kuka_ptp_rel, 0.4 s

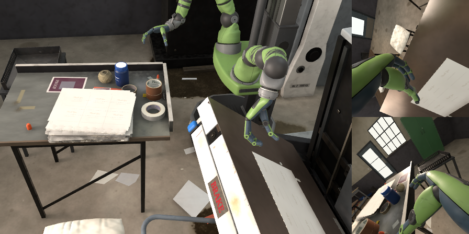R joints -16 23 -14 140 -28 -49 70, 575 -59 135, 32 86 -40, 94 -34 2, 118, tips 15 -28 141, 23 110 144, 6 110 144. L joints 75 38 53 18 132 -84 96, 301 987 317, -34 55 -76, -89 8 45, 42, tips 15 -12 147, 23 -69 144, 6 -70 144. Torso joints 308. Camera 780 1727 1120, -15 -74 -66, -99 16 4

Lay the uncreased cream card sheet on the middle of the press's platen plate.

R: PTP_REL {A1 -0.04, A2 -0.17, A3 0.01, A4 0.03, A5 0.01, A6 0.14, A7 0.02}
L: PTP_REL {A1 -0.76, A2 0.19, A3 -0.95, A4 -1.04, A5 0.48, A6 -0.39, A7 -0.50}
L: GRIP(43.3)
SET_torso({t1 -0.9})
